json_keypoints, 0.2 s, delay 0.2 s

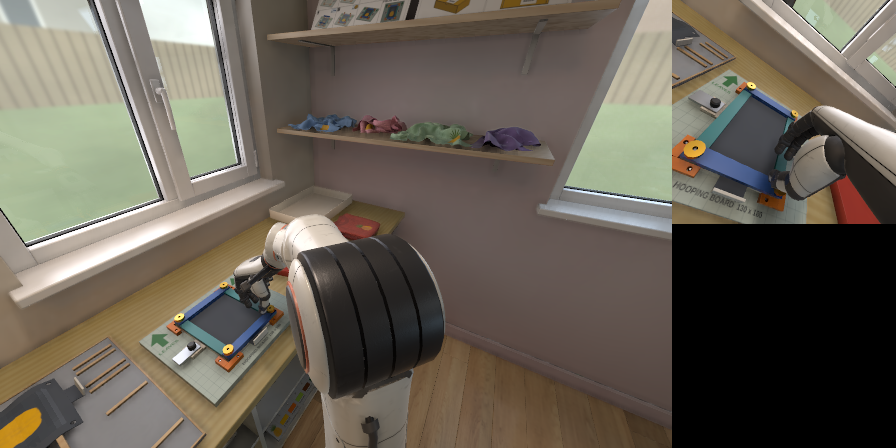R 575 -111 869, 0 0 -100, 98 19 0, 30, tips 24 41 177, 34 92 178, 9 93 178, -14 57 94, -30 55 84. Base. Camera 8 95 1452, 64 -59 -49, -68 -73 0
{"arm": {"points": [574.7, -111.0, 988.8, 550.8, -115.6, 868.6, 599.7, -105.9, 868.9], "thumb": [24.3, 41.4, 176.8], "index": [34.1, 92.4, 178.2], "middle": [8.6, 92.7, 178.2], "ring": [-13.9, 56.7, 94.0], "little": [-30.0, 55.3, 84.5]}, "base": [0.0, 0.0, 0.000]}

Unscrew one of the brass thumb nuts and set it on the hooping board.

{"arm": {"points": [574.2, -116.3, 986.9, 547.0, -121.8, 866.9, 601.6, -110.9, 867.0], "thumb": [19.6, 35.4, 177.5], "index": [34.1, 92.9, 178.2], "middle": [8.6, 93.2, 178.2], "ring": [-14.0, 56.8, 94.0], "little": [-29.7, 55.3, 84.3]}, "base": [-0.1, 0.0, 0.000]}
